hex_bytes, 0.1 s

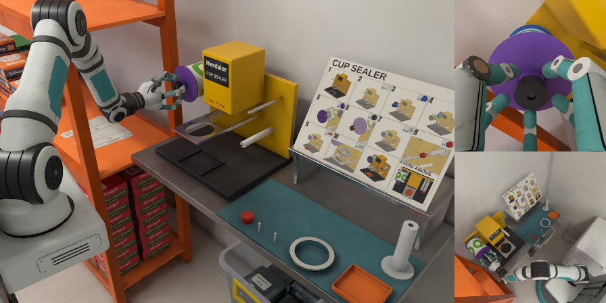R -185 568 1331, 72 -1 69, -10 99 11, 57, tips 0 -36 146, 35 -12 147, 22 30 146, -22 30 146, -34 -11 147. Base. Camera 1619, 0 53 85, 100 0 0

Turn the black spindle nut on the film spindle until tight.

80080080080B7FC5F5A27800800800800800800800800800800800800800800800800800800
